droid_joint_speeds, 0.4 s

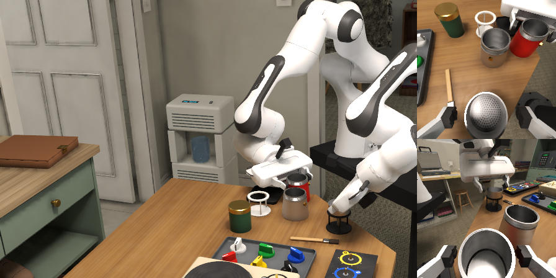R joints 35 35 -23 119 102 84 30, 574 -49 60, -5 98 -21, 100 5 0, 80. L joints 12 14 7 132 90 27 54, 591 159 83, 33 -61 -72, -88 -47 0, 80. Camera 1516 1182 789, -44 -82 -35, -87 50 -7

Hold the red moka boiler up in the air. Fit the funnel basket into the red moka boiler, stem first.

[0.00, 0.00, 0.00, 0.00, 0.00, 0.01, 0.01, 0.57, 0.00, 0.00, 0.00, 0.00, 0.00, 0.00, 0.00, 0.50]
